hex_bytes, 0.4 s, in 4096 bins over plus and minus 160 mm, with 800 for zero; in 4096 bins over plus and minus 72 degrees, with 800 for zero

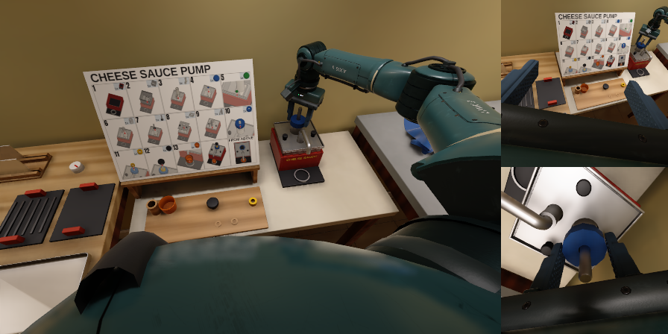R 161 481 578, 0 100 -1, -83 1 56, 51. L -378 112 37, 20 40 89, 97 6 -24, 110. Base. Head -25 52. Camera 644, 0 79 62, 100 0 0

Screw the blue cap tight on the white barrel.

8017FF8048057FDD07967800800800800800800000800800800800800
